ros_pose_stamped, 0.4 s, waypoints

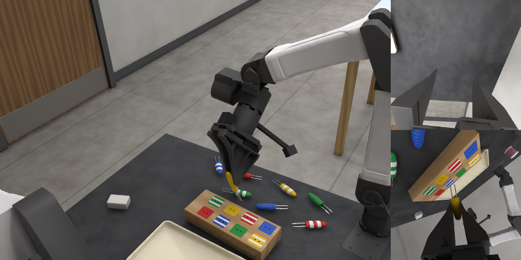R 314 -143 912, -3 80 -60, -87 28 41, 17. L 399 296 927, -1 -1 -100, 4 100 -1, 75. Camera -48 345 1449, 57 -60 -55, -76 -65 -8
right_pose: {position: {x: 0.3144, y: -0.1431, z: 0.9125}, orientation: {x: -0.454, y: 0.771, z: 0.391, w: 0.213}}
right_gripper: {position: 0.0170}
left_pose: {position: {x: 0.3988, y: 0.2962, z: 0.9266}, orientation: {x: -0.019, y: -1.000, z: 0.003, w: 0.005}}
left_gripper: {position: 0.0750}

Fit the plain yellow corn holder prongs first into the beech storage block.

right_pose: {position: {x: 0.3118, y: -0.1403, z: 0.9096}, orientation: {x: -0.554, y: 0.692, z: 0.374, w: 0.274}}
right_gripper: {position: 0.0070}
left_pose: {position: {x: 0.3988, y: 0.2961, z: 0.9267}, orientation: {x: -0.019, y: -1.000, z: 0.003, w: 0.005}}
